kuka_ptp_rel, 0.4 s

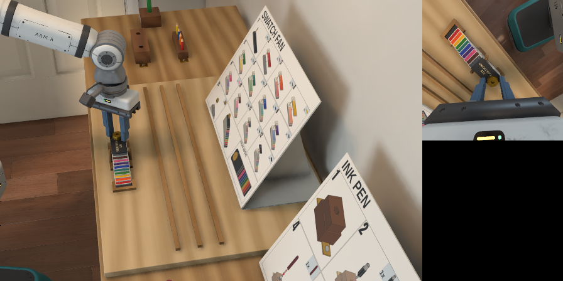R joints -7 12 100 0 68 -63, 534 56 66, 0 0 -100, -94 35 0, 31. Torso joints 299. Camera 861 -1154 1003, -7 79 -61, 100 9 0

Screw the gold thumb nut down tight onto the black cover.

PTP_REL {A1 -0.07, A2 0.09, A3 -0.13, A4 -0.10, A5 0.12, A6 -44.58}
